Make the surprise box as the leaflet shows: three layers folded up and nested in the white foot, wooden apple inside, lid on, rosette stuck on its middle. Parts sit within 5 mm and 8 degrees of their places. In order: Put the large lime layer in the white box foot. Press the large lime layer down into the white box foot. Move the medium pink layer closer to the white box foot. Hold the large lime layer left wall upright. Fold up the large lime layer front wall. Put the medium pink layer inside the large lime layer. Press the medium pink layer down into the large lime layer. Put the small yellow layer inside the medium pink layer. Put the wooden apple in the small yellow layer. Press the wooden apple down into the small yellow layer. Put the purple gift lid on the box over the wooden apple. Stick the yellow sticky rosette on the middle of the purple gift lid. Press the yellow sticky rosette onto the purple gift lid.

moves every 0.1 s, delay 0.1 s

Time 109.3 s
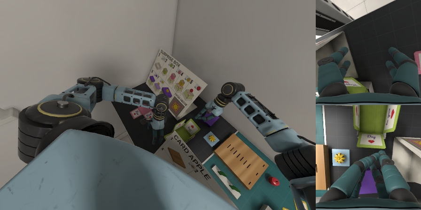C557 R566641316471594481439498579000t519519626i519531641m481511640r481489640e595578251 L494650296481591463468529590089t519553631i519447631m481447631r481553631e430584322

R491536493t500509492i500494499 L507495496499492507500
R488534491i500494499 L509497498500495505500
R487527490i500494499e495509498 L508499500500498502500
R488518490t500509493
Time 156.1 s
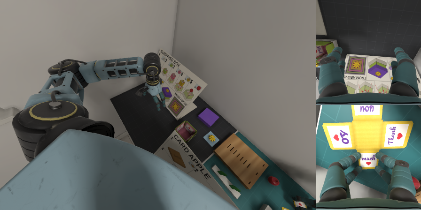C557 R664662218500600500406500535031t519477631i519523631m481524631r481477631e616559183 L494619336500600500437500578112t519566631i519434631m481434631r481566631e418568325

R501458503500496500500
R495451508500493500500
R483453519500490500500
R470462531500486500500
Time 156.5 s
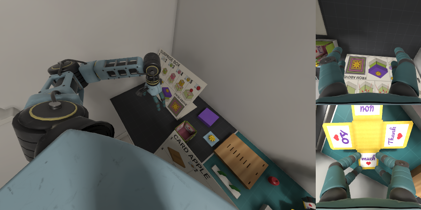C557 R664650220500600500405500531031t519477631i519523631m481524631r481477631e615555178 L494619336500600500437500578112t519566631i519434631m481434631r481566631e418568325

R458473541500482500500
R451481547500480500500
R446485550500478500500
R445487551500476500500
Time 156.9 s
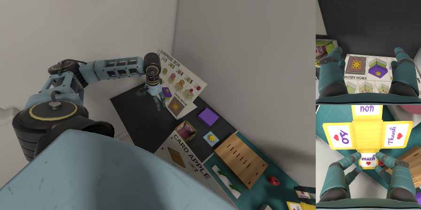C557 R651642232500600500401500512031t519477631i519523631m481524631r481477631e613552175 L494619336500600500437500578112t519566631i519434631m481434631r481566631e418568325

R444488551500475501500
R445488551500475501500
R445488551500475501500
R445488551501476501500e512505533
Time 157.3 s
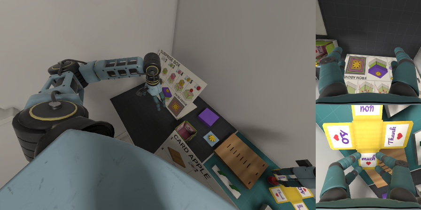C557 R634638249500600499401500484031t519477631i519523631m481524631r481477631e616554179 L494619336500600500437500578112t519566631i519434631m481434631r481566631e418568325

R445488550501476501500e511506539
R444489549501477500500e510506543
R442491547500478500500e508509548
R440493545500480500500e506509550
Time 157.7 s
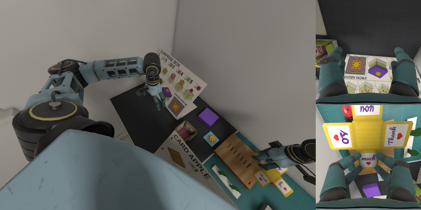C557 R616634266500600500409500459031t519477631i519523631m481524631r481477631e619556191 L494619336500600500437500578112t519566631i519434631m481434631r481566631e418568324

R437496541500482501500e503509552
R435499537501486501500
R433501535501491501500
R432502534501495500500
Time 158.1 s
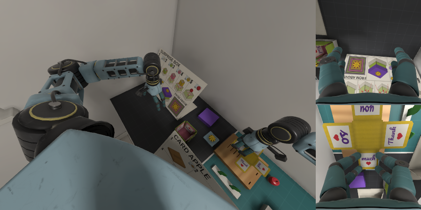C557 R596633279500600500419500442031t519477631i519523631m481524631r481477631e621559207 L494619336500600500437500578112t519566631i519434631m481434631r481566631e418568324

R432502534
R432502533
R433502533e476511560
R433502533e471510559
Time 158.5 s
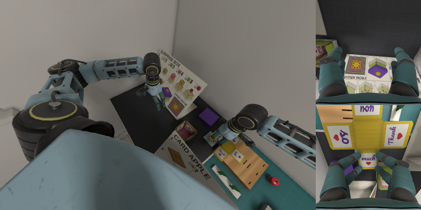C557 R574634290501600500420500440031t519477631i519523631m481524631r481477631e617563226 L494619336500600500437500578112t519566631i519434631m481434631r481566631e418568324

R433502533e465509558
R432502533e460510555
R432502533e455510552
R436502531e453508547
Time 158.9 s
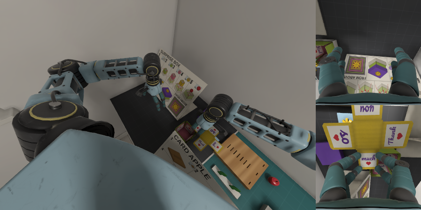C557 R552635301501600500420500440031t519477631i519523631m481524631r481477631e606567245 L494619336500600500437500578112t519566631i519434631m481434631r481566631e418568324

R442502528
R454505522
R469511515
R483514508
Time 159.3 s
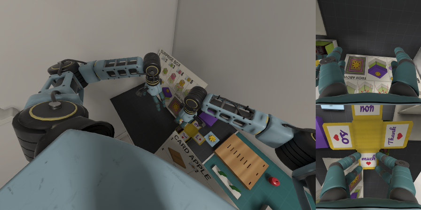C557 R534636310501600499420500440031t519477631i519523631m481524631r481477631e592569259 L494619336500600500437500578112t519566631i519434631m481434631r481566631e419568324

hold
hold
R500501499
hold
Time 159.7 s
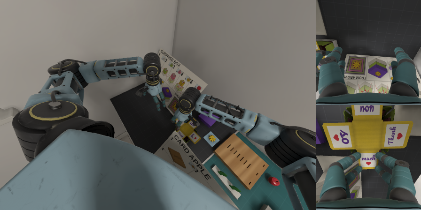C557 R531639312500600500420500440031t519477631i519523631m481524631r481477631e587571261 L494619336500600500437500578112t519566631i519434631m481434631r481566631e419568324

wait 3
R502499498
hold
hold
R501500498
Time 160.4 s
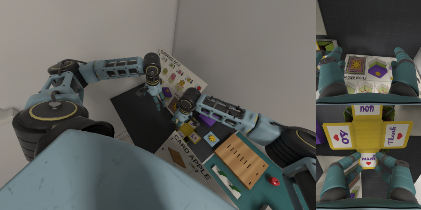C557 R532640312500600500420500440031t519477631i519523631m481524631r481477631e587571261 L494619336500600500437500578112t519566631i519434631m481434631r481566631e419568324

hold
hold
R499503497500501500500
R498505496i500491498
R498505496t500502500i500496499m500495499r500504499
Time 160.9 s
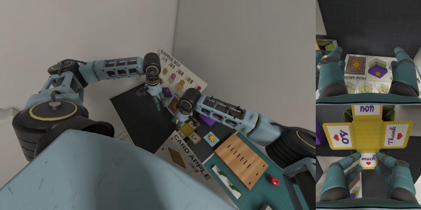C557 R532640312500600500420500440031t519477631i519523631m481524631r481477631e588571261 L494619336500600500437500578112t519566631i519434631m481434631r481566631e419568324

R499503497t500494500i500505500m500504500r500495500
Rt500489500i500511500m500510500r500489500
Rt500489500i500512500m500512500r500488500
Ri500508500m500508500r500492500
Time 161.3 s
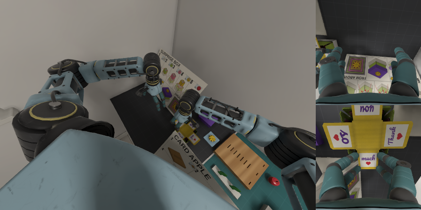C557 R531641311500600500420500440044t519469631i519529631m481529631r481471631e587572261 L494619336500600500437500578112t519566631i519434631m481434631r481566631e419568324

hold
hold
R501498498t500505500i500496500m500496500r500504500
R503488497t500504500i500494500m500495500r500506500
R506478495t500504500i500496500m500496500r500504500
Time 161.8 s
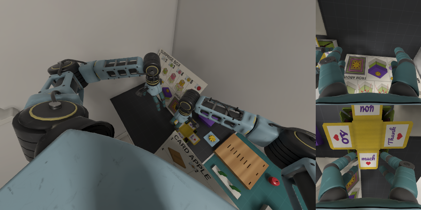C557 R531641311500600500420500440052t519466631i519534631m481534631r481466631e587572261 L494619336500600500437500578112t519566631i519434631m481434631r481566631e419568324

R516477488t500503500i500495500m500495500r500505500
R529482480t500501500i500500501m500499500r500500501
R543490472500501500500i500501500m500501500r500499500
R553494466
